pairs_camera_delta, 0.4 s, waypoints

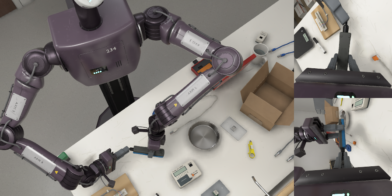R -92 228 1299, 73 -41 54, -13 69 71, 5. L 16 235 1311, -15 69 71, 6 -71 70, 33. Base. Camera 2151, -9 -46 -88

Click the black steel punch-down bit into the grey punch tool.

R: position x=+6 y=+1 z=+0 rotation rx=+0.1 ry=+0.4 rz=+0.1 grip=-5 | L: position x=+0 y=+0 z=+0 grip=-32 | base forward=+0 left=+0 turn_left=+0.0
